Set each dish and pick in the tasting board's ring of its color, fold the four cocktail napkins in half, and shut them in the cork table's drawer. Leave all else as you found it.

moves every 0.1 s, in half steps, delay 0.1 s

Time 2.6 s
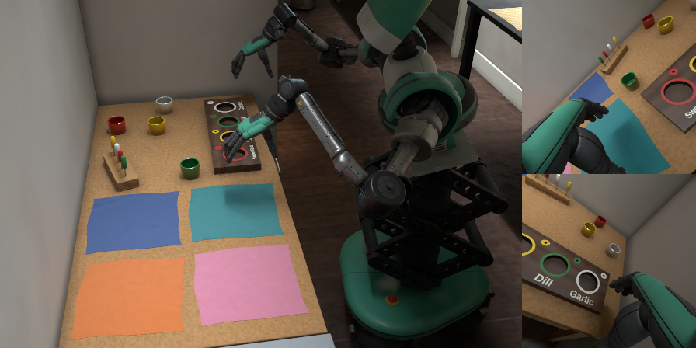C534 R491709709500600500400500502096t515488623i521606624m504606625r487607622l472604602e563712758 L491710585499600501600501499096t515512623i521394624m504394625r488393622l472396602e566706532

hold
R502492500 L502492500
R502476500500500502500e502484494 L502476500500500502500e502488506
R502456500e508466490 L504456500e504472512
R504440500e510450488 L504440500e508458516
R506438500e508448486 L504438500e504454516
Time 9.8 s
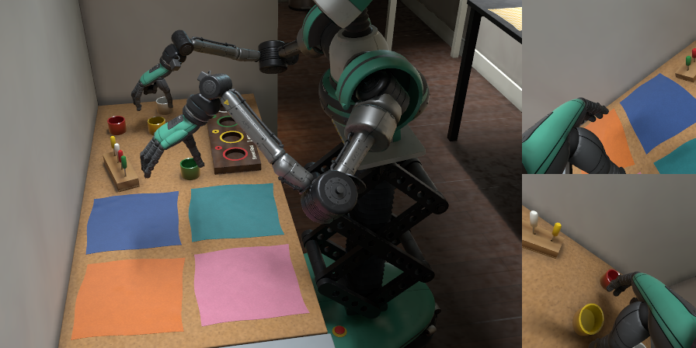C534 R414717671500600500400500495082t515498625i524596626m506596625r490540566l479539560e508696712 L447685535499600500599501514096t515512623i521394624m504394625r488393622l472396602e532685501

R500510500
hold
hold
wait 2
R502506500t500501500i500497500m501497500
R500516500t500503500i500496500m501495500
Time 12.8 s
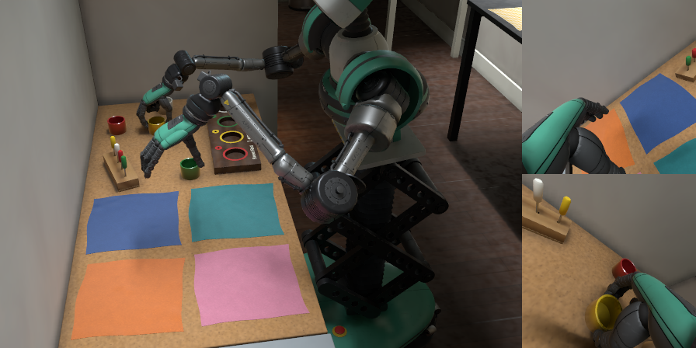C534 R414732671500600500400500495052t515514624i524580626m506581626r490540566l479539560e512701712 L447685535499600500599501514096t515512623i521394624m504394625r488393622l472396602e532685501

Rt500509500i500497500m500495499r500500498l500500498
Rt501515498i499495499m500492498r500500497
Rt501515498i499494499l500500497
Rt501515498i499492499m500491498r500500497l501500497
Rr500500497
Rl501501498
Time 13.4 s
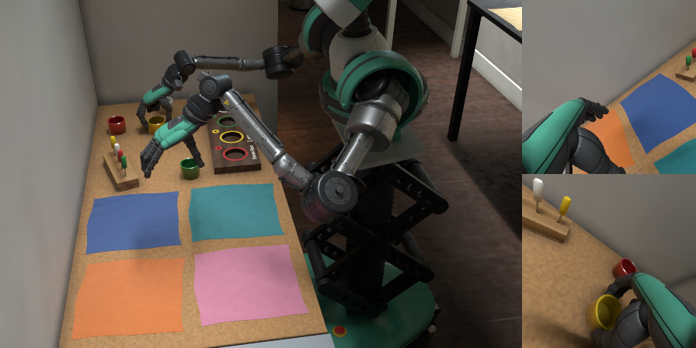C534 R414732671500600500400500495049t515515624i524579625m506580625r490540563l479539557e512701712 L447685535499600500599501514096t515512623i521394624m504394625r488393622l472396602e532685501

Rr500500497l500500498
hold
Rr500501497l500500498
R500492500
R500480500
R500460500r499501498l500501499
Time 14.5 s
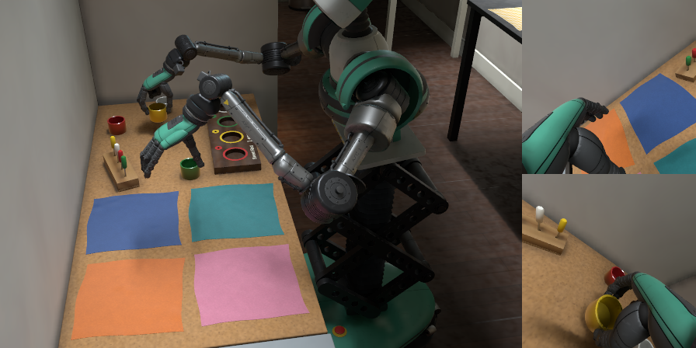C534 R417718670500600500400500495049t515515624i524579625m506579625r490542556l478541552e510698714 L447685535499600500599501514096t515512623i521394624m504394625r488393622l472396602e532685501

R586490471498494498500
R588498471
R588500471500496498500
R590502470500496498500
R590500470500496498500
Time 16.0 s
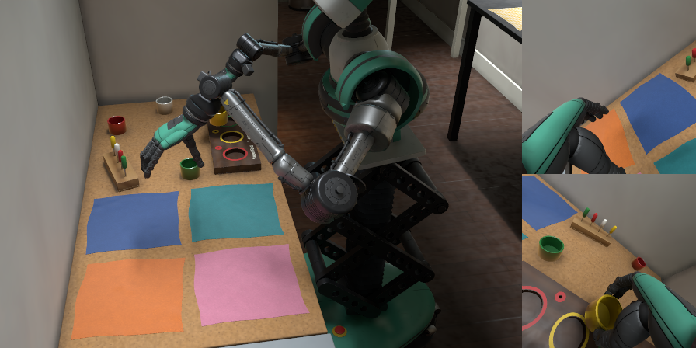C534 R465714654500600500401500487049t515515624i524579625m506579626r490543556l478541551e529696727 L447685535499600500599501514096t515512623i521394624m504394625r488393622l472396602e532685501

hold
R500500500500496500500
R502500500500490500500
R504502499500482500500
R509504497498476500500
R511504498498470500500
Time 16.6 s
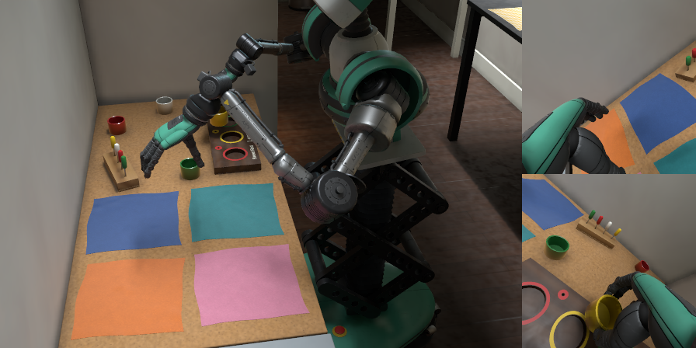C534 R465715653500600500402500479049t515515624i524579625m506579626r490543556l478541551e530695728 L447685535499600500599501514096t515512623i521394624m504394625r488393622l472396602e532685501

R511504496500468502500
R511504496500468502500
R511504496500468500500
R511504498498470500500
R509504497498470500500
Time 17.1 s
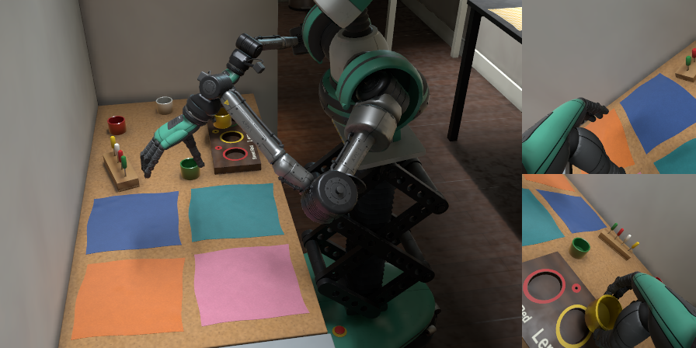C534 R468716653500600500412500453049t515515624i524579625m506579626r490543556l478541551e535689732 L447685535499600500599501514096t515512623i521394624m504394625r488393622l472396602e532685501

R509504497498468500500
R509502497500468500500
R509502497500468500500
R506504499500470500500
R506504499500470500500
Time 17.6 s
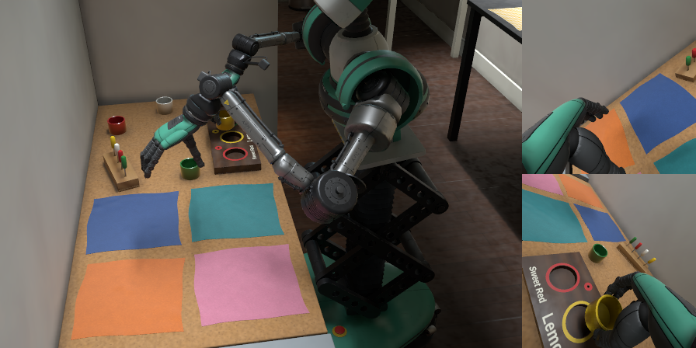C534 R470717652500600500428500431049t515515624i524579625m506579626r490543556l478541551e537685735 L447685535499600500599501514096t515512623i521394624m504394625r488393622l472396602e532685501

R509506497500470500500
R513516494498474500500
R519528493498480500500
R517526495500486500500
R511516498500490500500
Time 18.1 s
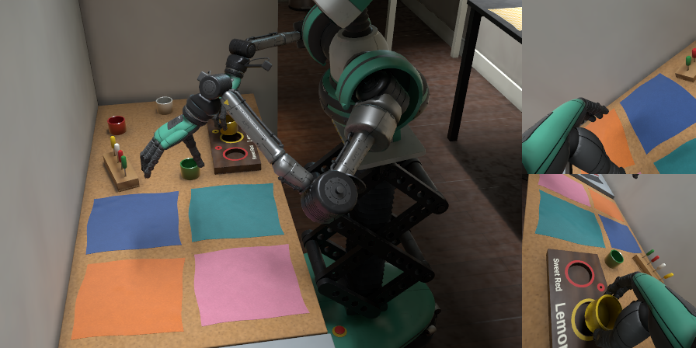C534 R473722651500600499445500417049t515515624i524579625m506579626r490543556l478541551e539685735 L447685535499600500599501514096t515512623i521394624m504394625r488393622l472396602e532685501

R504508499
hold
hold
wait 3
R500502500
R502504500
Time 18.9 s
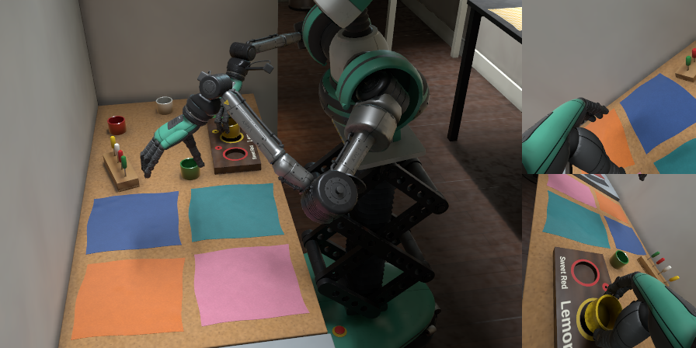C534 R474723651500600499447500415049t515515624i524579625m506579626r490543556l478541551e539685735 L447685535499600500599501514096t515512623i521394624m504394625r488393622l472396602e532685501

R502508500
R502510500
R502512500
R502512500
R500512500
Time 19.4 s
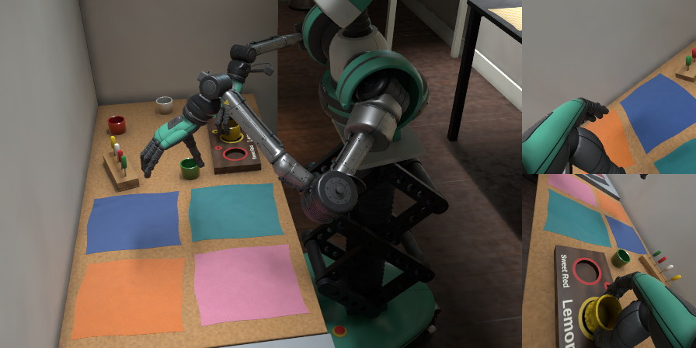C534 R474726651500600499447500415049t515515624i524579625m506579626r490543556l478541551e540686735 L447685535499600500599501514096t515512623i521394624m504394625r488393622l472396602e532685501

R500512500
R500510500
R502510500
R500510500
R500510500
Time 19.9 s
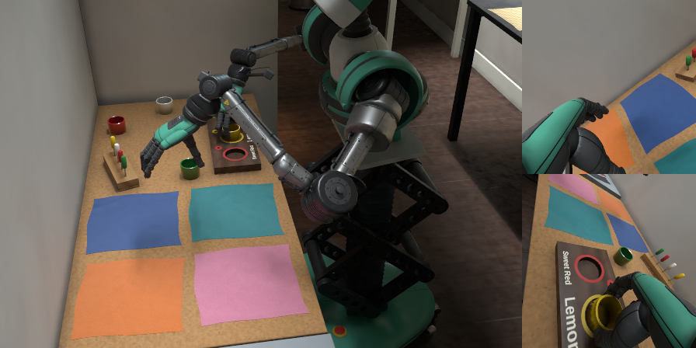C534 R474729651500600499447500415049t515515624i524579625m506579626r490543556l478541551e541686735 L447685535499600500599501514096t515512623i521394624m504394625r488393622l472396602e532685501

R500508500
R500498500
hold
hold
hold
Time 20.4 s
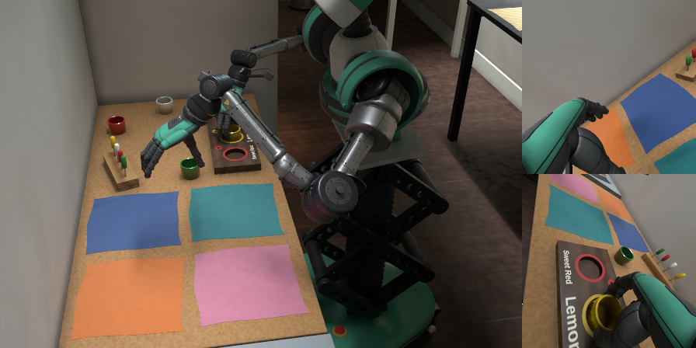C534 R474729651500600499447500415049t516515624i524579625m506579626r490543556l478541551e541687735 L447685535499600500599501514096t515512623i521394624m504394625r488393622l472396602e532685501

hold
hold
R500500500t500509499i500496500m500496499
Rt500501500i500499500m500499500
Rt500499500i500501500m500501500
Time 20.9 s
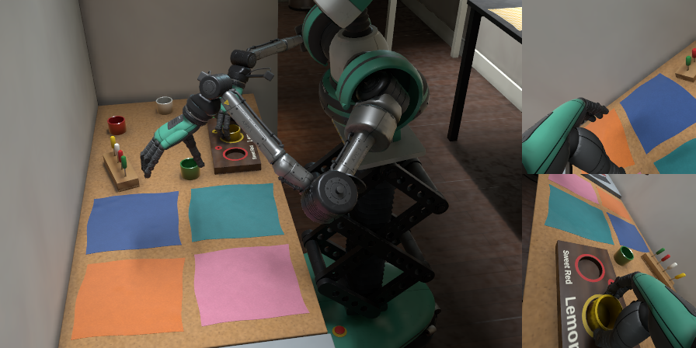C534 R474729650500600499447500415051t516514624i524580626m506580626r490543556l478541551e541687735 L447685535499600500599501514096t515512623i521394624m504394625r488393622l472396602e532685501

Rt500498500i500501500m500501500
Rt500498500i500502500m500502500
Rt500498500i500503500m500503500
Rt500493500i500508500m500507500r500499502l500499502
Rt500488500i500512500m500512500r500498506l501497503
Rr500499505l501498505
Rr500499503
Rr500500502l500500502
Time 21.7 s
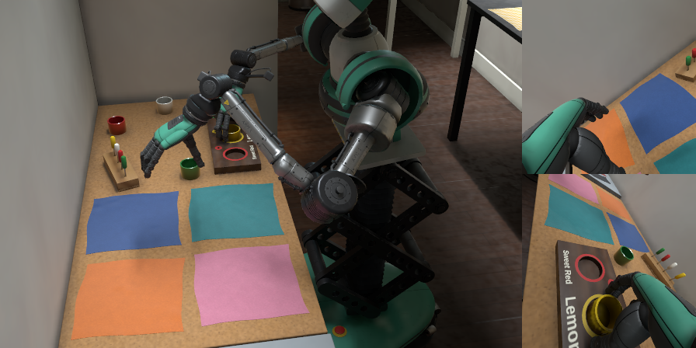C534 R474729651500600499447500415075t516502625i524592626m506592626r490541560l479539554e541687735 L447685535499600500599501514096t515512623i521394624m504394625r488393622l472396602e532685501

Rr500500502l500500502
Rr500500502
Rr500500502
Rr500500502l501500502
Rr500500502
hold
R500498500r500499501l500500501
R500488500r500499501
R500474500
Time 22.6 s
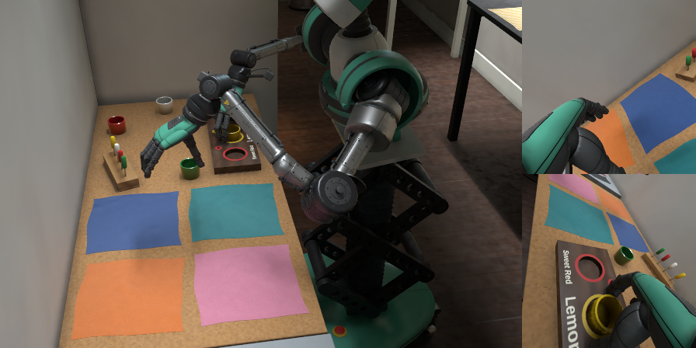C534 R474729651500600499447500415079t516500624i524593626m506594626r490541565l479539559e541687735 L447685535499600500599501514096t515512623i521394624m504394625r488393622l472396602e532685501

R495448505
R488430512
R478440521500508500500
R471466528500518500500
R464488535500526500500
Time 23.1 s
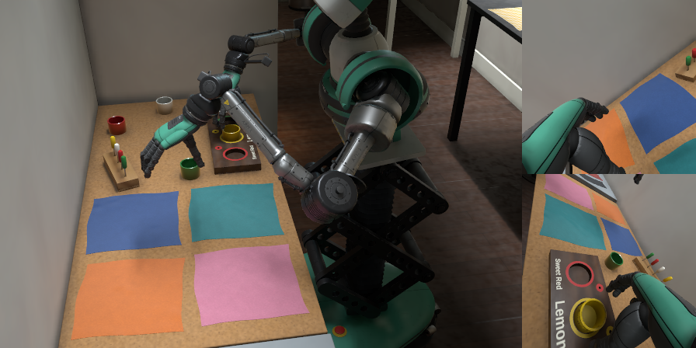C534 R472717653500600499446499416079t516500624i524593626m506594626r490540566l479539560e538682736 L447685535499600500599501514096t515512623i521394624m504394625r488393622l472396602e532685501

R457496540500532500500
R452500545500534500500
R448500548502534500500
R443500552502534500500
R443500552502534500500
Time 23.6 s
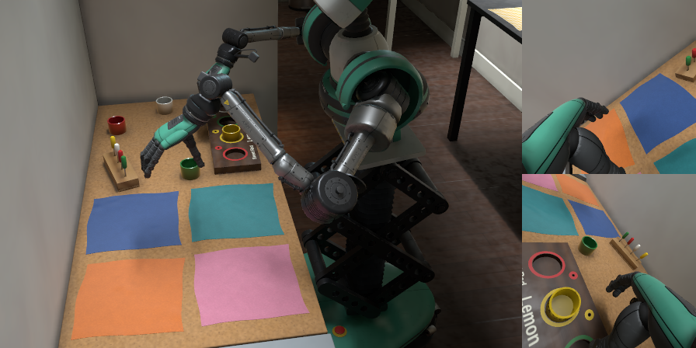C534 R461716663500600499426499433079t516500624i524593626m506594626r490540566l479539560e539682736 L447685535499600500599501514096t515512623i521394624m504394625r488393622l472396602e532685501

R443500552500534500500
R445500550500534500500
R444500550500534500500
R444500550502534500500
R443500552502534500500
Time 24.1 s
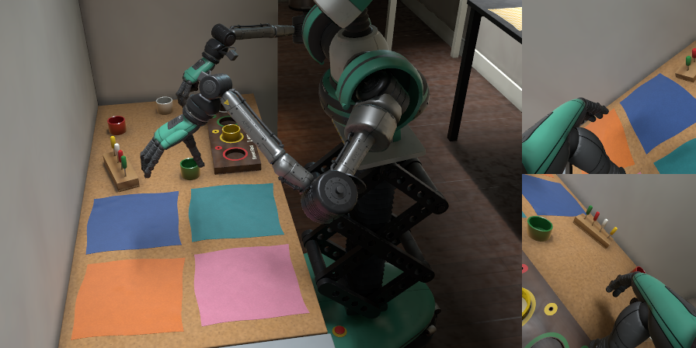C534 R447716676500600499409500458079t516500624i524593626m506594626r490540566l479539560e536681736 L447685535499600500599501514096t515512623i521394624m504394625r488393622l472396602e532685501

R445500552502536502500
R445500550500534502500
R448498548500532500500
R453500541500528500500
R462500534502524500500
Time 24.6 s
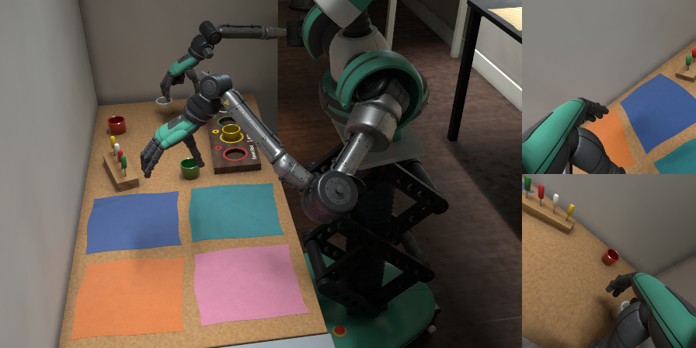C534 R433716688500600499401500486079t516500624i524593626m506594626r490540566l479539560e529684733 L447685535499600500599501514096t515512623i521394624m504394625r488393622l472396602e532685501

R474500524502516500500
R483498516502510500500
R493498507
R498498502500502502500
R500500500
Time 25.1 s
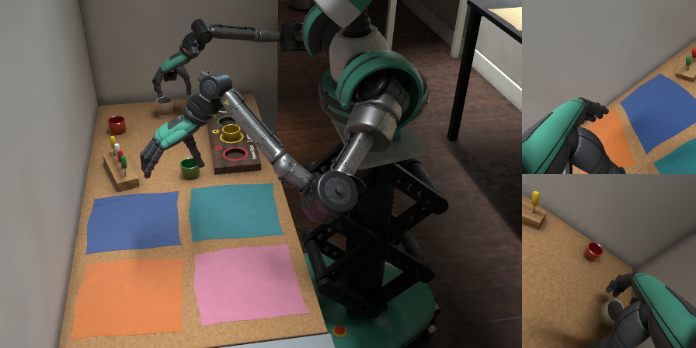C534 R426716694500600499400500499079t516500624i524593626m506594626r490540566l479539560e525686731 L447685535499600500599501514096t515512623i521394624m504394625r488393622l472396602e532685501

hold
hold
R495500507500504500500
R487502516500510500500
R473506528500518500500
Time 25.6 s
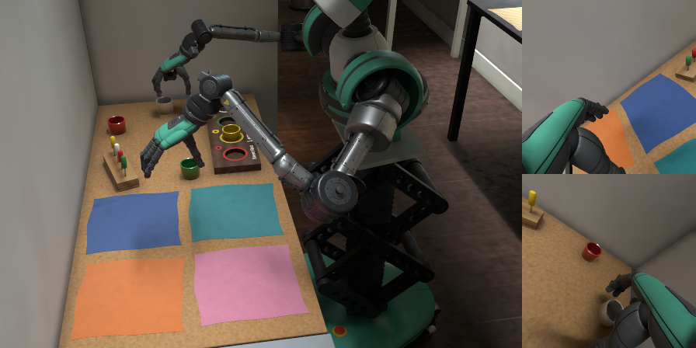C534 R425716695500600499400500501079t516500624i524593626m506594626r490540566l479539560e525687731 L447685535499600500599501514096t515512623i521394624m504394625r488393622l472396602e532685501

R463512539500524500500
R459518544500528500500
R461524542502528500500
R471540530502520500500
R485552516
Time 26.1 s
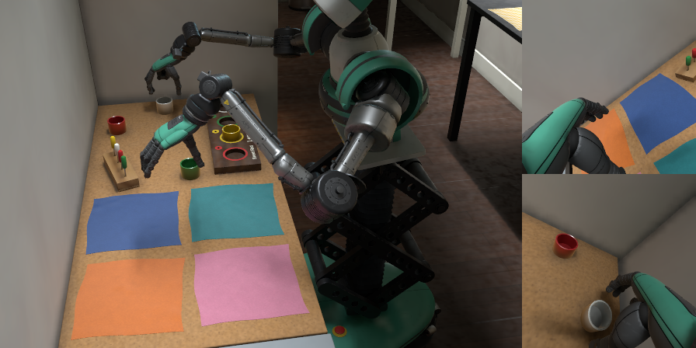C534 R417720705500600499403500522079t516500624i524593626m506594626r490540566l479539560e520690726 L447685535499600500599501514096t515512623i521394624m504394625r488393622l472396602e532685501

R495556505
R500546502
R500532500
R500520500
R500508498
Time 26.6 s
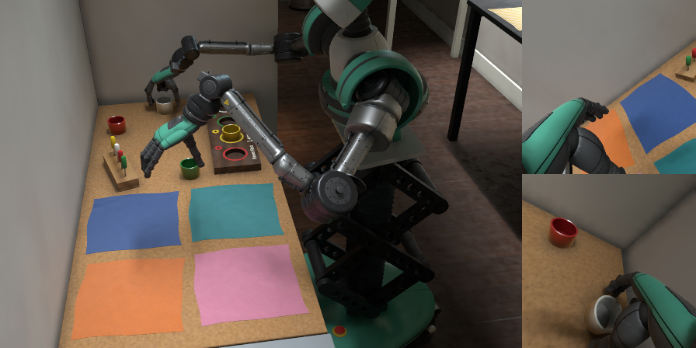C534 R415732706500600500403500524079t516500624i524593626m506594626r490540566l479539560e520693724 L447685535499600500599501514096t515512623i521394624m504394625r488393622l472396602e532685501

hold
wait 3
Rt499503500i500498500m500498500
Rt499505500i500496500m500496500
Rm500495500
Rt500505500i500496500m500495500
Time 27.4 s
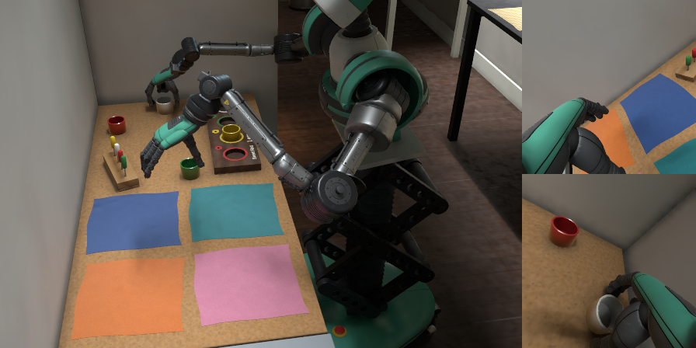C534 R415732706500600500403500524073t515503624i524591626m506591626r490540566l479539560e521694724 L447685535499600500599501514096t515512623i521394624m504394625r488393622l472396602e532685501

Rt500505500i500496500m500495500
Ri500496500m500495500
Rt500504500i500496500m500495500
Rt500504500i500496500m500495500
Rt500504500i500495500m500495500
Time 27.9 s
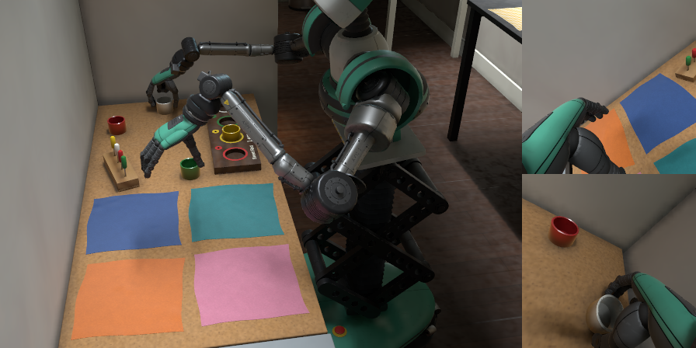C534 R415732706500600500403500524060t515509624i524585626m506584626r490540566l479539560e521694724 L447685535499600500599501514096t515512623i521394624m504394625r488393622l472396602e532685501

Rt500504500i500495500m500495500
Rt500504500i500495500m500494500
Rt500504500i500495500m500499500
Rt500499500i500495500
Rt500500499i500499500m500498499
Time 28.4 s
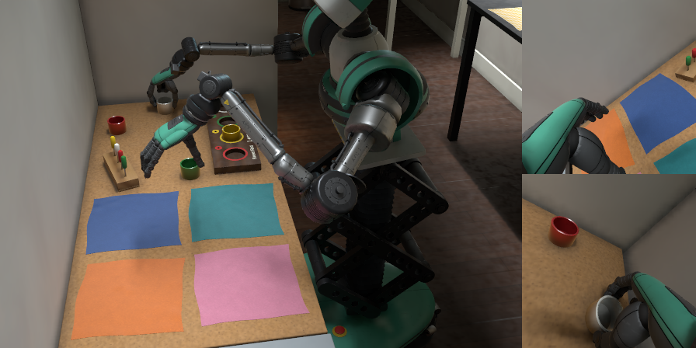C534 R415732706500600500403500524052t515512625i524578626m506579626r490540566l479539560e521694724 L447685535499600500599501514096t515512623i521394624m504394625r488393622l472396602e532685501

Rt501506500i499498500m500495499r500500499l500500499
Rt501513499i499496499m500493498r500500497l501500498
Rt501517498i499494499m500492498l501500497
Ri499493499r500500497
Ri499492499m500491498r500500497l501500497
Rr500500497
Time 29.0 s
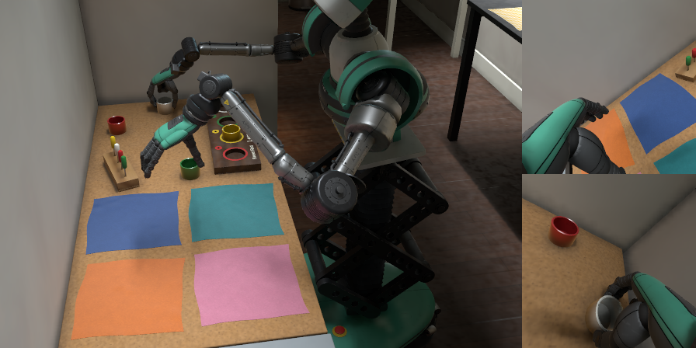C534 R415732706500600500403500524049t515513624i524578625m506578625r490540563l479539557e521694724 L447685535499600500599501514096t515512623i521394624m504394625r488393622l472396602e532685501

Rr500500497l500500498
Rr500500497l500500498
R500492500
R500482500r500501497l500501498
R504460501
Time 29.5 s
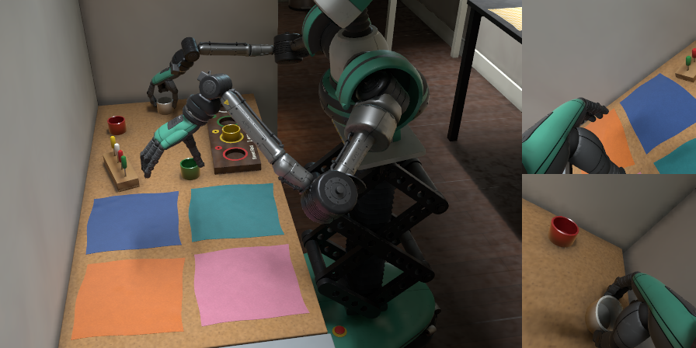C534 R415732706500600500403500524049t515513624i524577625m506578625r490540559l479539554e521694724 L447685535499600500599501514096t515512623i521394624m504394625r488393622l472396602e532685501

R508438501
R520432499500496500500
R541446496500492500500t500516498i500493499m500492498r499501499l500501499
R561468496500486500500
R574484495500480500500
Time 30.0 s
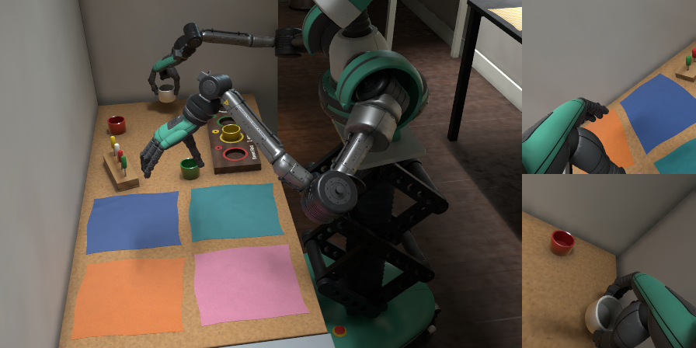C534 R419720705500600500402500522049t515513624i524577625m506578625r490541557l479540552e522689728 L447685535499600500599501514096t515512623i521394624m504394625r488393622l472396602e532685501

R580496490498476498500r500502499l500501499e574456544
R583500487498474498500e575490524
R585500487498476498500e578526506
R589500490500476500500
R590500492500478500500
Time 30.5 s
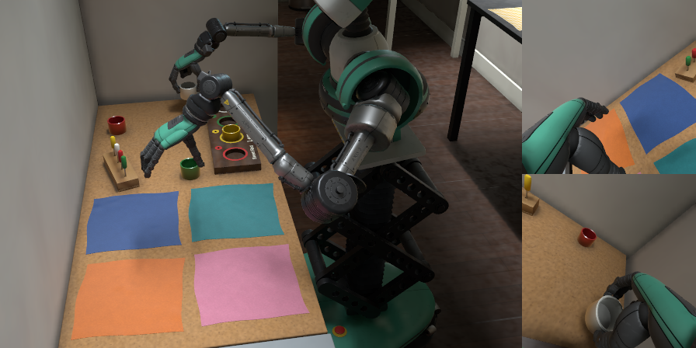C534 R439718703499600499400499502049t515513624i524577625m506578625r490543556l478542551e540685736 L447685535499600501599501514096t515512623i521394624m504394625r488393622l472396602e532684501

R590500492500478498500
R586500493500476498500
R576500494500476498500
R564508494500480498500
R547522495
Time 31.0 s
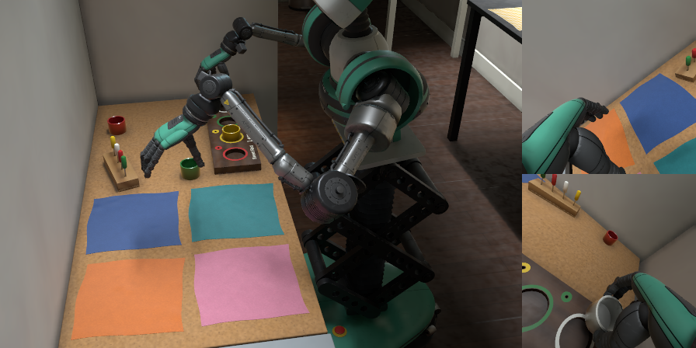C534 R460718701499600500402499482049t515513624i524577625m506578625r490543556l478542551e560696730 L447685535499600500599501514096t515512623i521394624m504394625r488393622l472396602e532685501

R531530497498496500500
R514526500
R504518501
hold
hold
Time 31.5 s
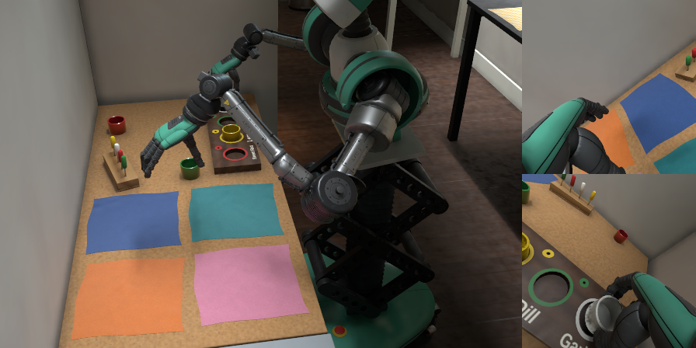C534 R467724700500600499403499477049t515513624i524577625m506578625r490543556l478542551e569699726 L447685535499600500599501514096t515512623i521394624m504394625r488393622l472396602e532685501

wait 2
R500500498
R500504498
R500508498
R502510498
R502510498
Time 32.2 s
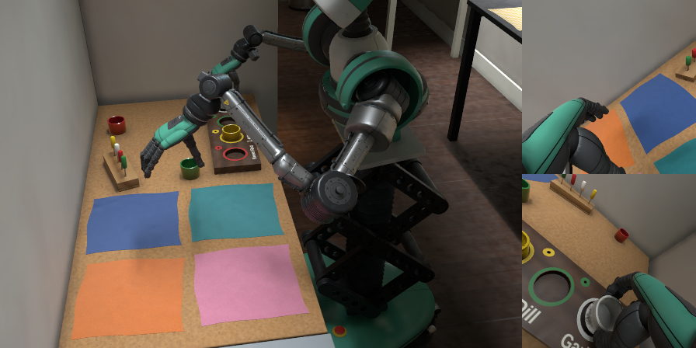C534 R467725700500600499403499478049t515513624i524577625m506578625r490543556l478542551e569699726 L447685535499600500599501514096t515512623i521394624m504394625r488393622l472396602e532685501

R502512498
R500512500
R500512500
R500512500
R500512500
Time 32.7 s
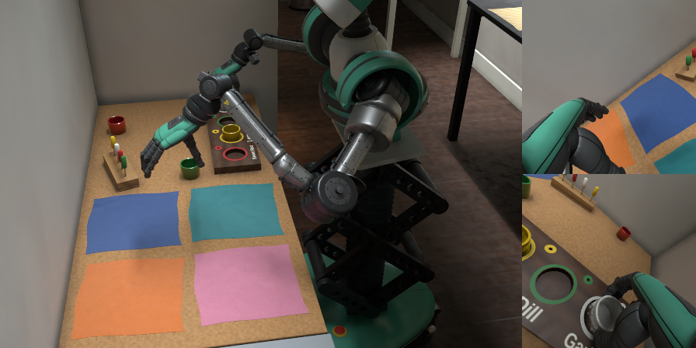C534 R467728700500600499403499477049t515513624i524577625m506578625r490543556l478542551e570700725 L447685535499600500599501514096t515512623i521394624m504394625r488393622l472396602e532685501

R500510500
R500508500
R500506500
R500498500
hold
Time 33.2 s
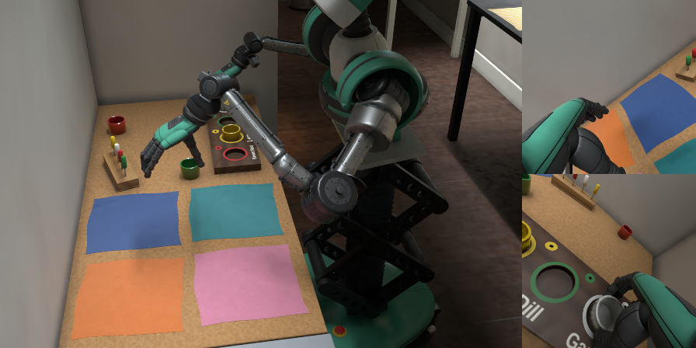C534 R467730700500600499403499478049t515513624i524577625m506578625r490543556l478542551e570700725 L448685535499600500599501514096t515512623i521394624m504394625r488393622l472396602e532685501

hold
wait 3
R502500500t501510499i499495499m500495499
Rt500502500i500499500m500499500
Rt500499500i500501500m500501500
R500500500t500499500i500501500m500501500
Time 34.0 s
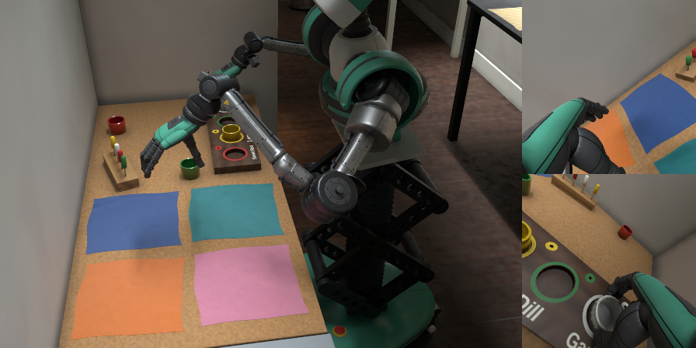C534 R467730700500600499403499478051t515512624i524578625m506578625r490543556l478542551e570700725 L447685535499600500599501514096t515512623i521394624m504394625r488393622l472396602e532685501

Rt500498500i500502500m500502500
Rt500498500i500503500m500502500
Rt500493500i500508500m500507500r500499502l500499501
Rt500489500i500513500m500512500r500496503l501498505
Rt500491500i499512500m500512500r500499505l500499504
Ri499507500r500499504l501498504
Rr500500507l501499504
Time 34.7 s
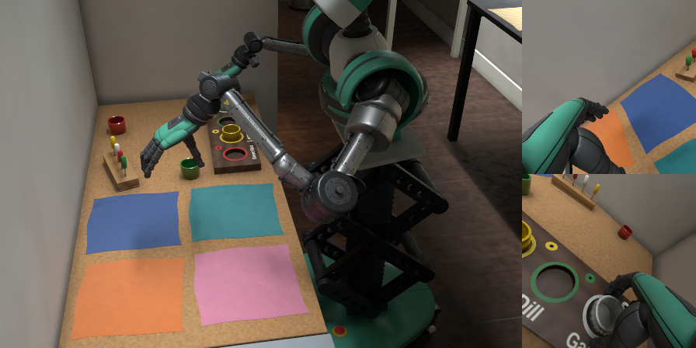C534 R467730700500600499403500478074t515502624i524591626m506590625r490540559l478540554e570700725 L447685535499600500599501514096t515512623i521394624m504394625r488393622l472396602e532685501

Rr500499505l501499504
Rr500500504
hold
Rl500500501
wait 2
R500486500
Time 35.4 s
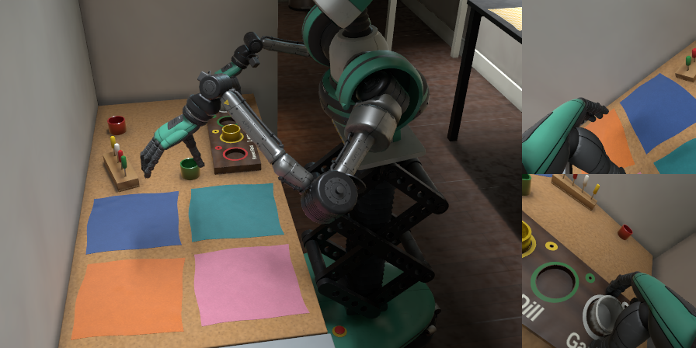C534 R467730700500600499403500478078t515500624i524593625m506593625r490540566l479539559e570700725 L447685535499600500599501514096t515512623i521394624m504394625r488393622l472396602e532685501

R500470500
R496446499
R486432496
R459440487500502500500
R432462479500504498500
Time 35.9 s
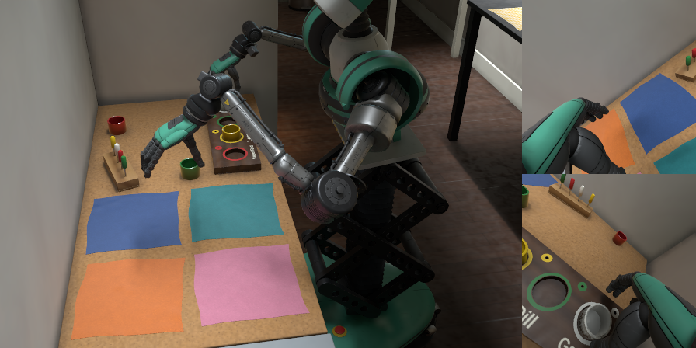C534 R465719699499600499403499478078t515500624i524593625m506593625r490541566l479539559e567699727 L448685535499600500599501514096t515512623i521394624m504394625r488393622l472396602e532685501

R415484472500506498500
R409494471500508500500e403434535
R413500472500508502500e410426528
R417500473500506502500e414420521
R425500478500506502500e422444506
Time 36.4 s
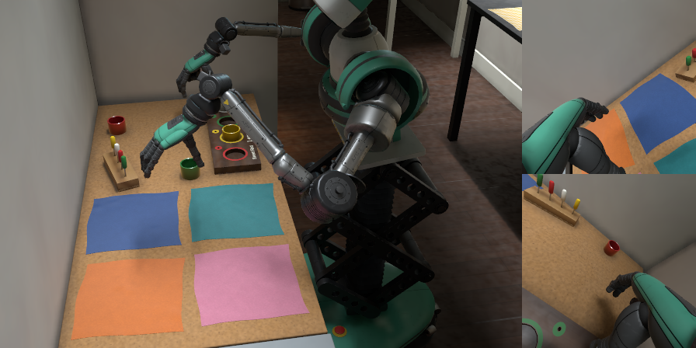C534 R444715692501600500401501483078t515500624i524593625m506594625r490541566l479539559e544685736 L447685535499600500599501514096t515512623i521394624m504394625r488393622l472396602e532685501

R430500483500506502500e432506481
R434500481500506502500e436554459
R427502472500504502500
R416500470502506502500
R410500468502506502500
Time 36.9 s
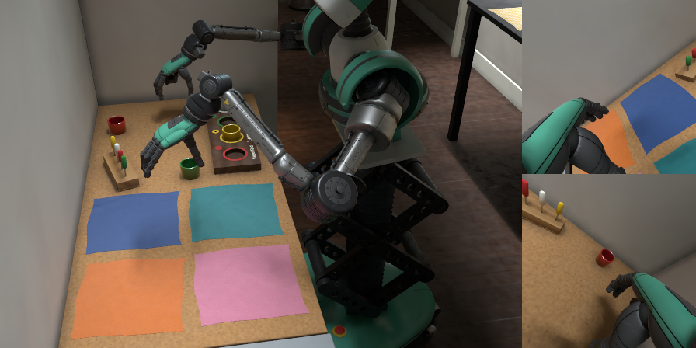C534 R426716687500600500401500488078t515500624i524593625m506594625r490541566l479539559e525686731 L447684535499600500599501514096t515512623i521394624m504394625r488393622l472396602e532684501

R408498467500506500500
R408500469500506502500
R407500471502508502500
R407500471502508502500
R408498469502506502500
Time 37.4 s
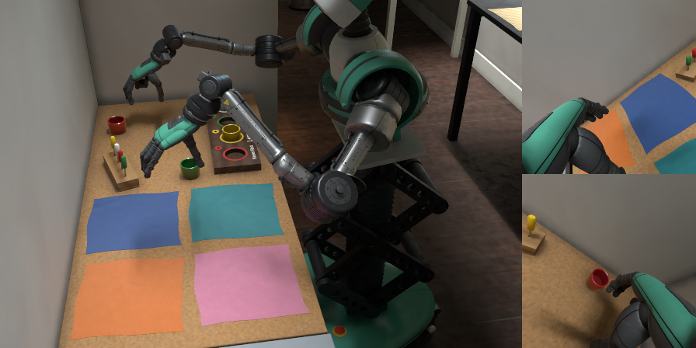C534 R403716680501600500400501494078t515500624i524593625m506594625r490541566l479539559e505691713 L447685535499600500599501514096t515512623i521394624m504394625r488393622l472396602e532684501

R408502469502508502500
R411506472502508502500
R430530479
R456558487
R480572497500502502500
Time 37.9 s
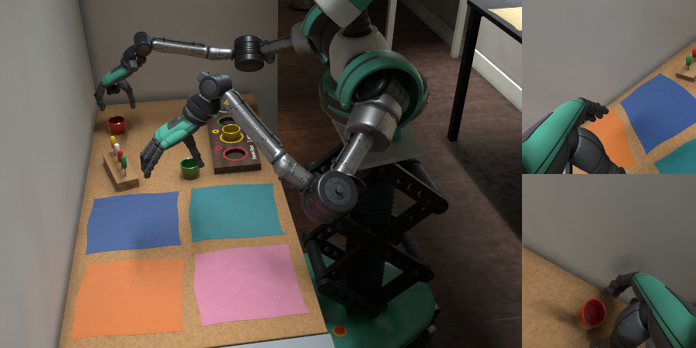C534 R383719673501600500400501499078t515500624i524593625m506594625r490541566l479539559e489685693 L447685535499600500599501514096t515512623i521394624m504394625r488393622l472396602e532684501

R494566501
R500550502
R500532500
R502516500
R502506500
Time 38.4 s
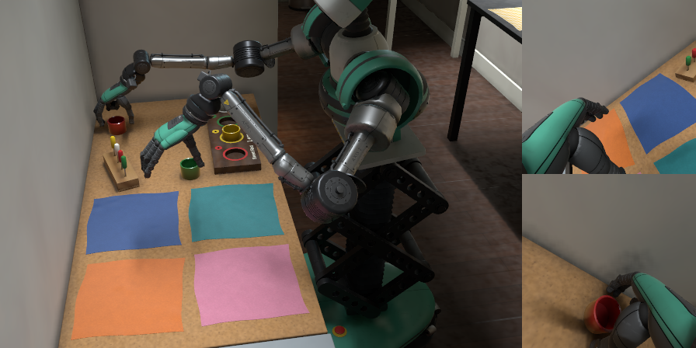C534 R381732673501600500400501500078t515500624i524593625m506594625r490541566l479539559e488687689 L447685535499600500599501514096t515512623i521394624m504394625r488393622l472396602e532685501

hold
hold
Rt500505500i500496500m500496500
Rt500506500m500495500
Ri500495500m500495500
Rt500505500i500495500m500495500
